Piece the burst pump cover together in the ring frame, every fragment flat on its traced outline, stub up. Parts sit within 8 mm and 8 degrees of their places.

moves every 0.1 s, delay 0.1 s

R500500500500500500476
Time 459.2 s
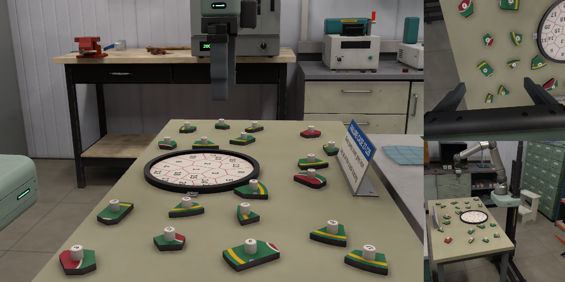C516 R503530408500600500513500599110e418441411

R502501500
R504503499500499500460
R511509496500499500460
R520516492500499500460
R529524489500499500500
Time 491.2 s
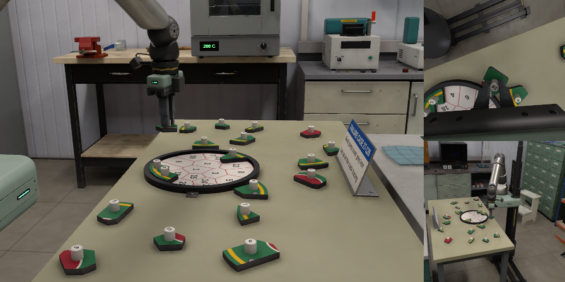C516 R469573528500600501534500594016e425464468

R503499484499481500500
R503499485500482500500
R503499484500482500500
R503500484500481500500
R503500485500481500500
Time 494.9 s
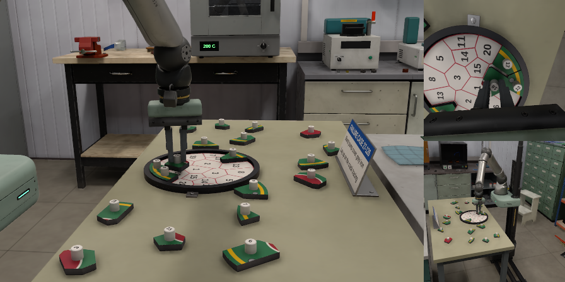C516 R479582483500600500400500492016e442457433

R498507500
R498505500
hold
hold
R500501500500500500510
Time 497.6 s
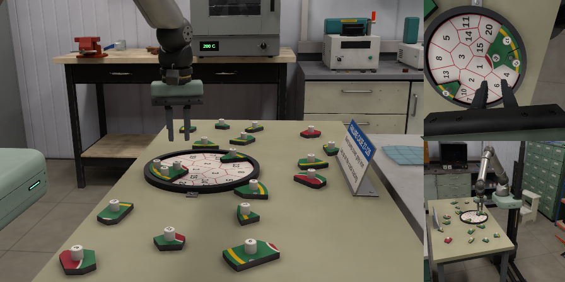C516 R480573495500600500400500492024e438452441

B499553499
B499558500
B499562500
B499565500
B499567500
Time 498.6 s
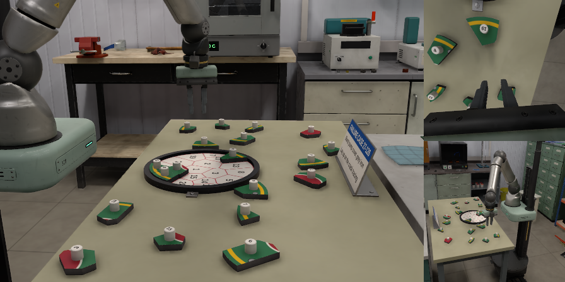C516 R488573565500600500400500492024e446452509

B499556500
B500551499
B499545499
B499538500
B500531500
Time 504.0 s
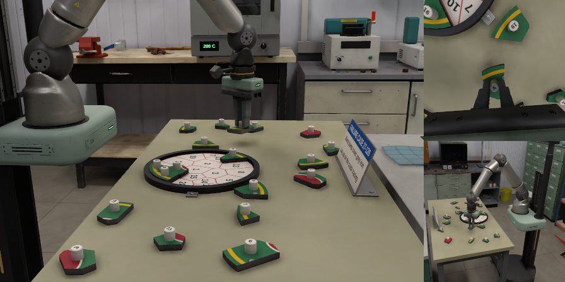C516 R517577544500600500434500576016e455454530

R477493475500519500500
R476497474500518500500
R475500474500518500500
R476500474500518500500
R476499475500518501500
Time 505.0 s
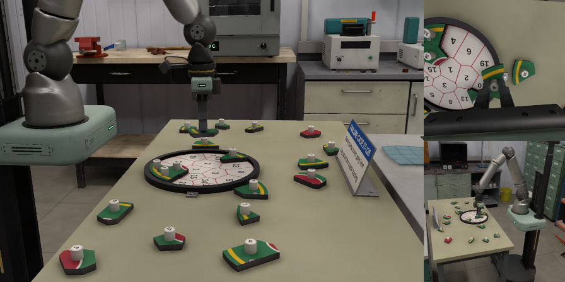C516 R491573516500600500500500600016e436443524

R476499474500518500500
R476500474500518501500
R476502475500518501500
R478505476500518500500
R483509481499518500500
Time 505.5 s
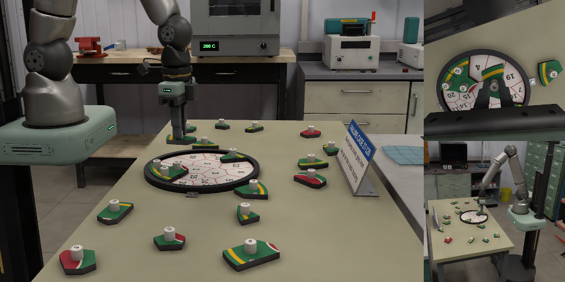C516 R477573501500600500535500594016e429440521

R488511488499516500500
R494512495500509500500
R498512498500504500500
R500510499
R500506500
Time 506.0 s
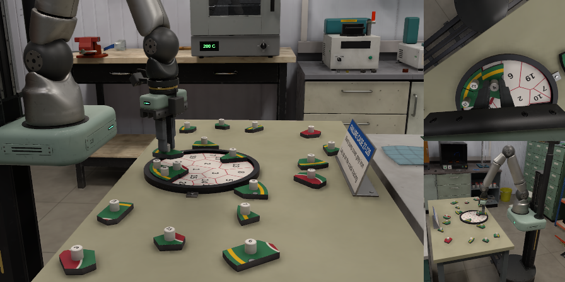C516 R472580495500600500556500583016e433442518

R500503500
hold
hold
hold
R500500500500502500500
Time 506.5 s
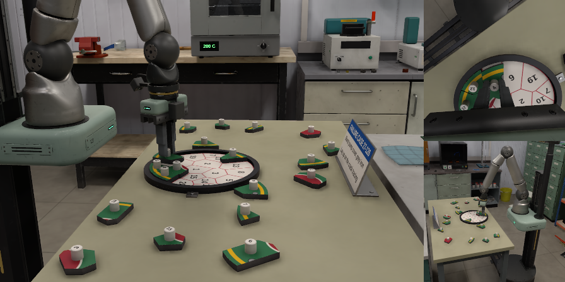C516 R472582495500600500556500583016e435443517

R500501501500504500500
R500503500500503500500
R500506499
R499506499
R497505498
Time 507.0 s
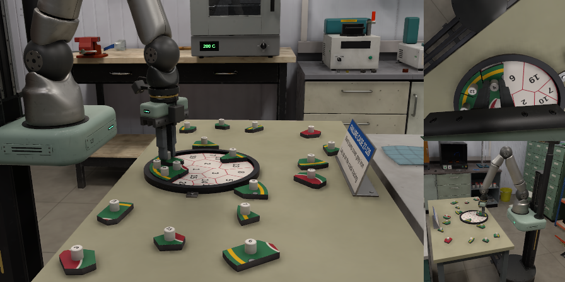C516 R472584495500600500559500581016e437444517

hold
R499501500
hold
R500501500500500500510
R500501500500500500508
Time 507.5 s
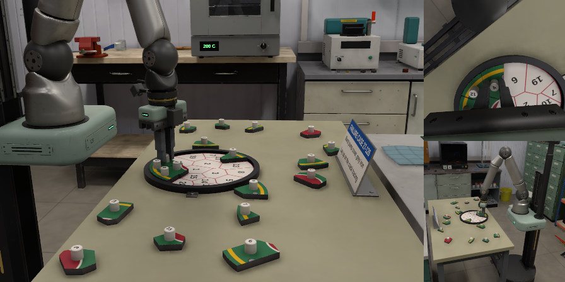C516 R471585495500600500559500581018e438445516

R500500500
hold
hold
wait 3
R500493500
R500485501500500500508
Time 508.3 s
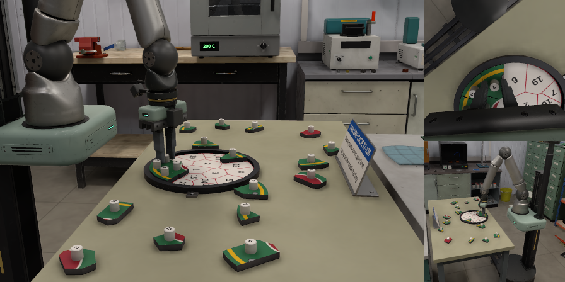C516 R471585495500600500559500581024e438445515

R500478504
R501475509
R502480521500499500500
R503488533
R505495543500499500500
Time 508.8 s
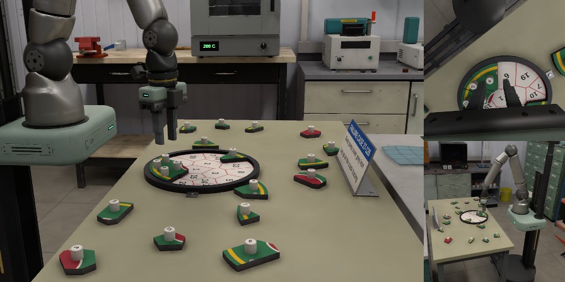C516 R471574500500600500559500581032e427439522

R504499549
R504500551501499501500
R505500551501498500500
R505500551
R504500551500499500500
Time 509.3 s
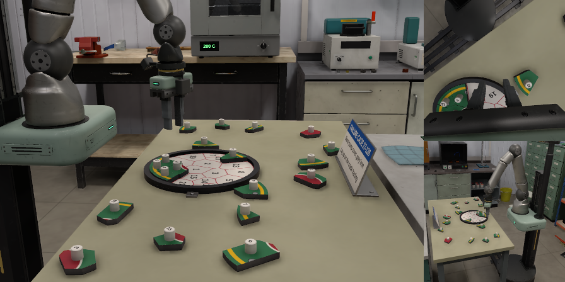C516 R474573526500600500557500582032e425438531

R505500550
R505500550501499500500
R504502551501499500500
R505505551501499500500
R505509549
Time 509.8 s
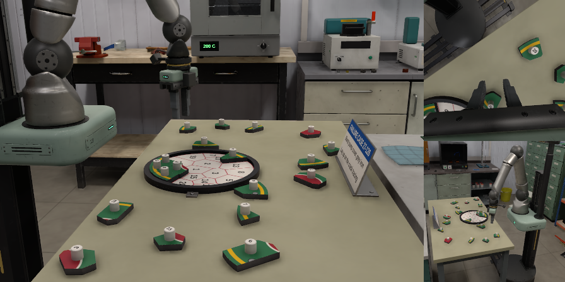C516 R476573555500600500555500583032e428439541

R504511546500499500500
R503511536500498500500
R502511524
R502509512
R501506504
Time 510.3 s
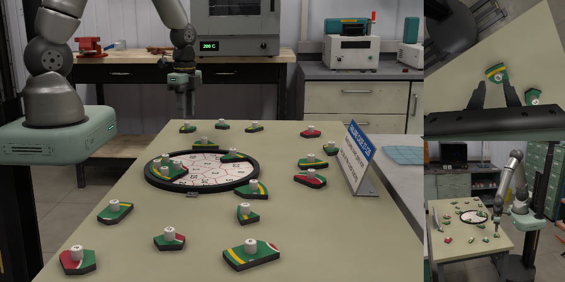C516 R478579576500600499554501584032e435444552

hold
hold
hold
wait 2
R500505500
R500509500
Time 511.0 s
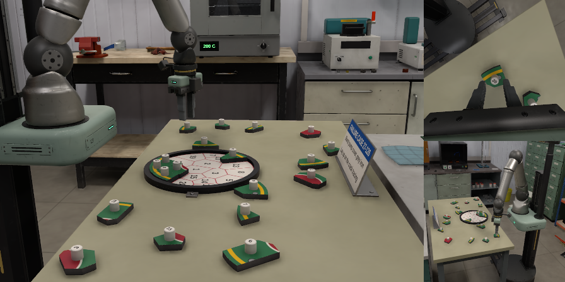C516 R478580577500600500554500584032e437445553

R500512501
R500512500500500500493
R500510500
R500506500
R500503500
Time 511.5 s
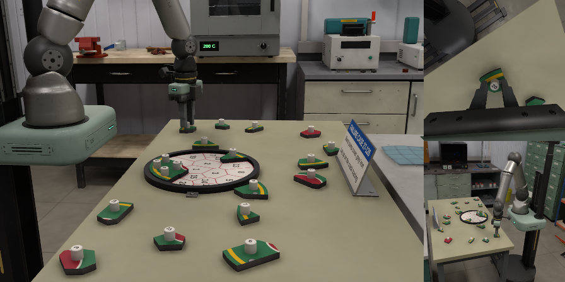C516 R479586577500600500554500584025e441448556

hold
hold
R500500500500500500475
hold
hold
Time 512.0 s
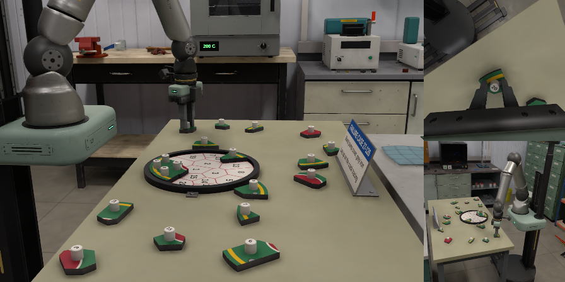C516 R479587577500600500554500584021e442449556

hold
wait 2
R500492500
R500483498500498500500
R500474491500493500500
R501471482500489500500
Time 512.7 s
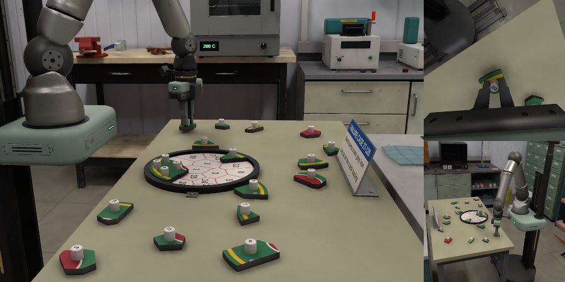C516 R478584577500600500552500585016e439447554

R501476469500486500500
R502485458500484500500
R503493452500484500500
R502498450500485500500
R502500449499485500500
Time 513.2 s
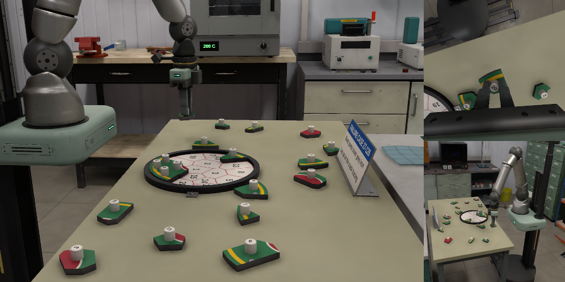C516 R479573559500600500528500596016e430440540

R502500449499484500500
R502500449500484500500
R502500449500484500500
R503500450499484500500
R503499450499484500500
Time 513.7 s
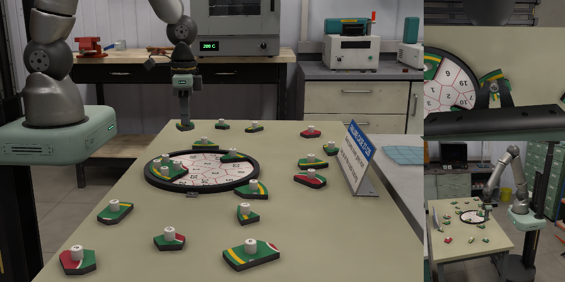C516 R481573530500600501498499600016e429440529

R502499449499484500500
R502500449500484500500
R502500450500485500500
R502499449499485500500
R502499449499484500500
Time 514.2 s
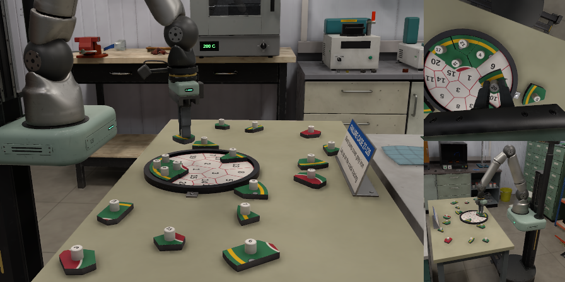C516 R482573502500600501468499595016e431441517

R503500450500484500500
R502503452500484500500
R502505455499484500500
R502508464499485499500
R501511476500487499500
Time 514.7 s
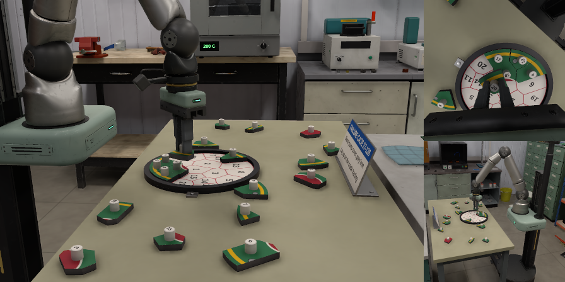C516 R483574474500600500441500581016e433446503

R500513489500492500500
R500512496499496500500
R500510500
R500506501
R500503500
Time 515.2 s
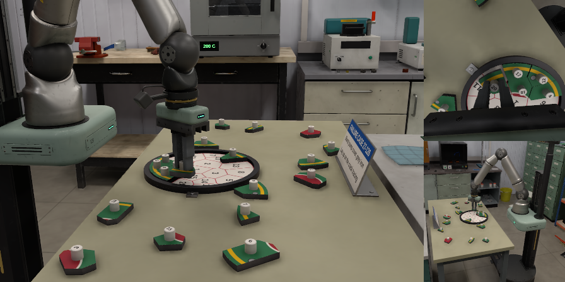C516 R483581468500600500430500572016e436450496

hold
hold
hold
R500503501
R500506501500501500500
R498507500
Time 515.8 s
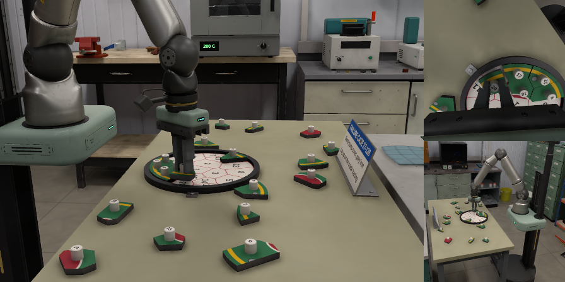C516 R483582468500600500430500572016e437451496

R496507499
R497505499
R499502500
R500500500
R500500500500500500510
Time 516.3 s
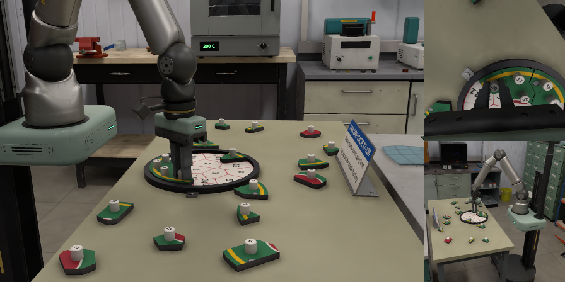C516 R482586468500600500431500572016e439452494

R500500500500500500508
R500500500
hold
hold
hold
R500493500
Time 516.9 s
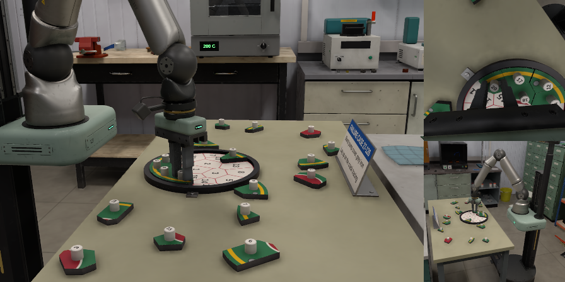C516 R482586468500600500431500572024e439452494

R500484500500500500508
R502477497
R506474493
R513479483
R520487473
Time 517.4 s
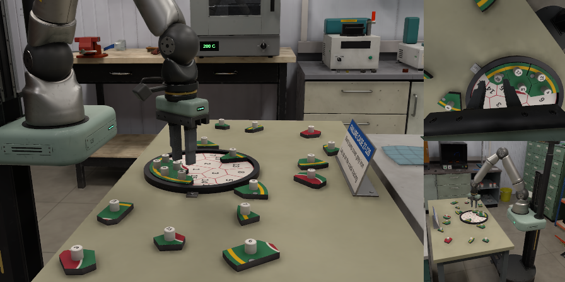C516 R484575465500600500431501572032e434448497

R527495465
R530499461500501500500
R531503459
R531505459
R530508460500501500500
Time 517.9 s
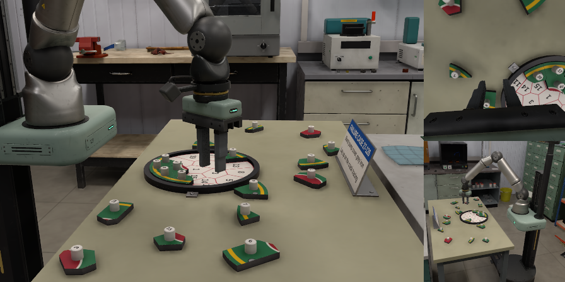C516 R500574445500600500431500573032e441457488

R528511463
R522512471
R515511480
R508509490
R503506497
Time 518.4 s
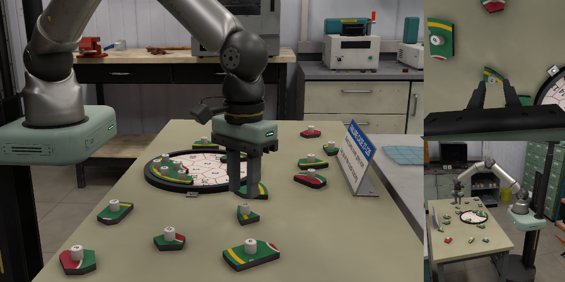C516 R512579429500600500432499573032e451473476

R501502500
R500501500
hold
hold
R500504500
R500509500
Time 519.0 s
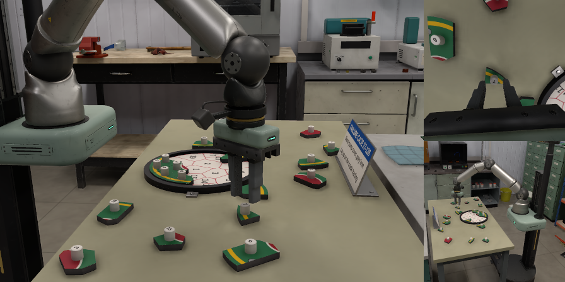C516 R512581428500600500432500573032e451474476

R500512500
R500512500500500500493
R500509500
R500506500
hold
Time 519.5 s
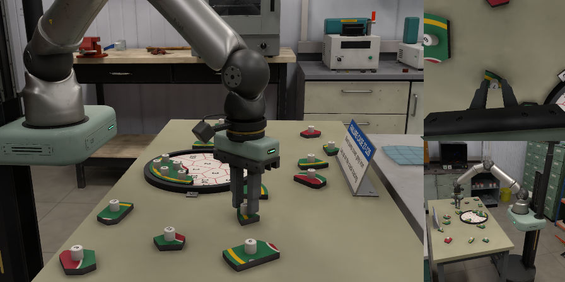C516 R512586428500600500432500573025e453477474

hold
R500500500500500500475
hold
hold
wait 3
R500492501500501500500
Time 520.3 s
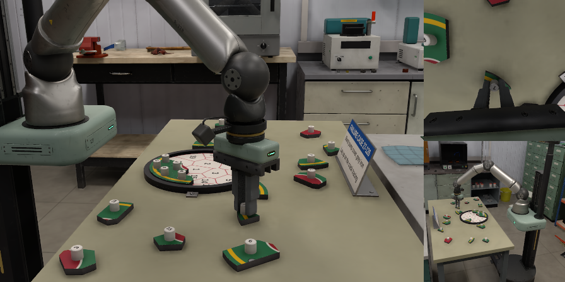C516 R512587428500600500432500573016e453477474

R500483502500502500500
R499474506500508500500
R498471511500514500500
R496476520500517500500
R495485527500518500500
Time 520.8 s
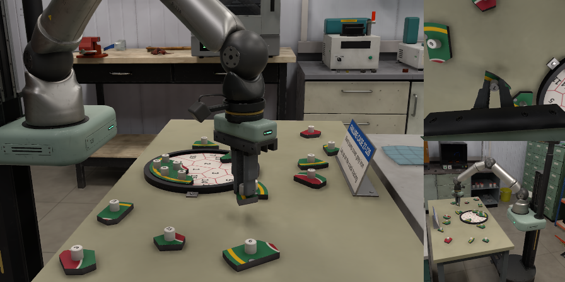C516 R512577431500600500442500581016e451471479

R495493531500518500500
R495498532500518500500
R495499533501518501500
R494500533501519501500
R494500533500519500500
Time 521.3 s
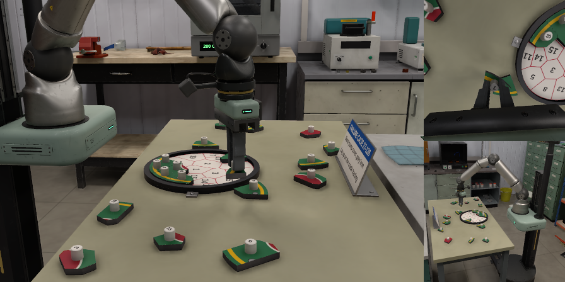C516 R509573448500600500474500596016e449461491

R495499533500518500500
R495499532500518500500
R495500532500518500500
R494500533500519500500
R494500533501519500500
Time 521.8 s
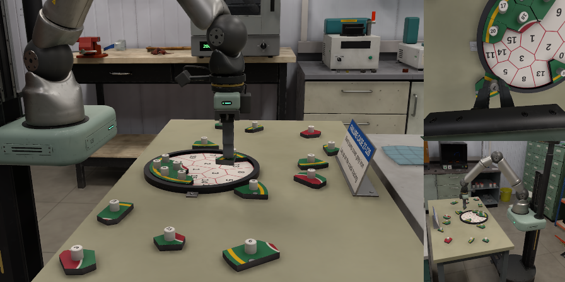C516 R506573466500600500510500600016e448454503

R494500532501518500500
R495499532500518500500
R495499533500518501500
R495500533501518500500
R494500533500519500500
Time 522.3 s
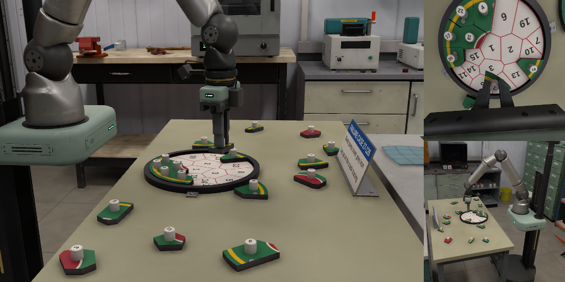C516 R503573485500600500544500590016e447450515

R494499533500519500500
R494500533500518500500
R495500532501518500500
R495502531501519500500
R495505529500519500500
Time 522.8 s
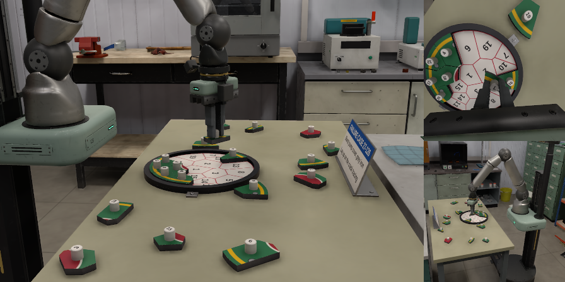C516 R499573503500600500573500568016e444446525

R496509523500517500500
R497512516500515500500
R499513507500510500500
R499512502500504501500
R500510500
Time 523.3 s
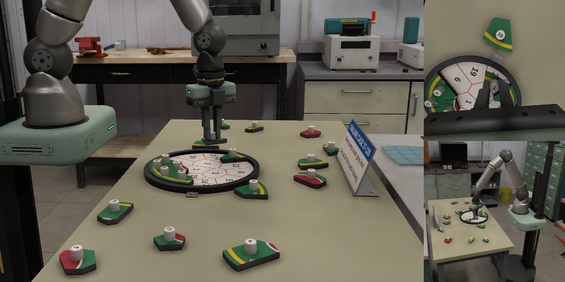C516 R498578514500600500590500544016e446447532

R501507500
hold
R500500500500500499500
hold
hold
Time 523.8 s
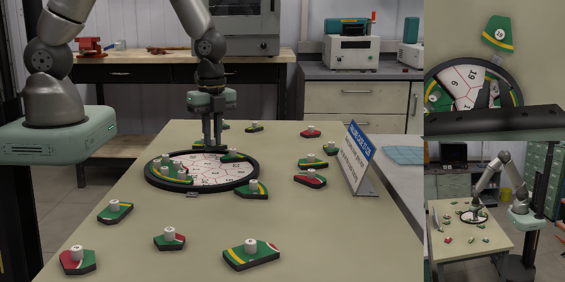C516 R498581514500600500590500543016e448449531

R500503500
R500507500500501500500
R500508500
R500507501
R500505502
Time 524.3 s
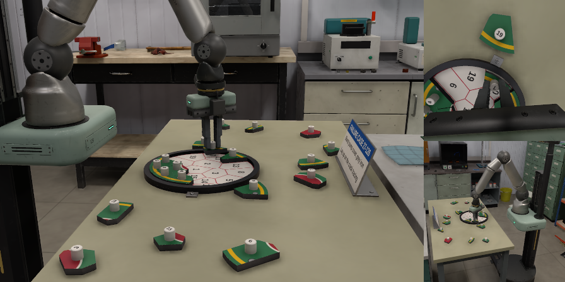C516 R498584514500600500591500542016e450450531

R500503501
hold
R500501500500500500510
R500501500500500500508
hold
